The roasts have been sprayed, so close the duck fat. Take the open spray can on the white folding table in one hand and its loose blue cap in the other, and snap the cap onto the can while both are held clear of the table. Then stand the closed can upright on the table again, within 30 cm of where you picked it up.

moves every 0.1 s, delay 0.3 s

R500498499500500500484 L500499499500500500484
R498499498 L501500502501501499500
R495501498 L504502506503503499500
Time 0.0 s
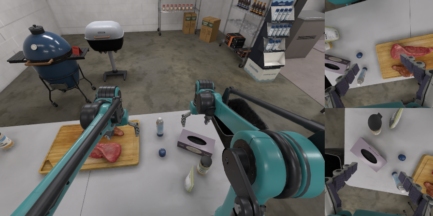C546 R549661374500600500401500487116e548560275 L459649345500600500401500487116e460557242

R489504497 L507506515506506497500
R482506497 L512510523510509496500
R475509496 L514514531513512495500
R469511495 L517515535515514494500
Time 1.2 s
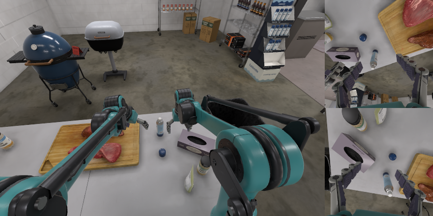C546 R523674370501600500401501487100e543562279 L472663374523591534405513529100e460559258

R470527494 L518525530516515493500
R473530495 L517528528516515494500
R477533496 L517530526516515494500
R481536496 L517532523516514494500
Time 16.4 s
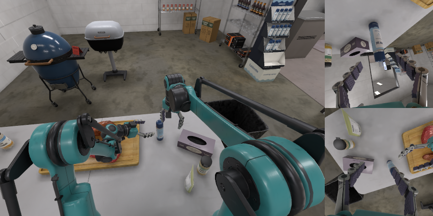C546 R516651368501600500411501546084e543559270 L482684385566554552439499579099e450575292

hold
hold
hold
hold
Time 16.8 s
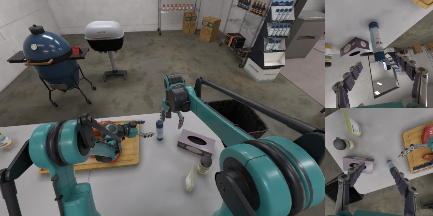C546 R516651368501600500411501546084e543559270 L482684385566554552439499579100e450575292

done
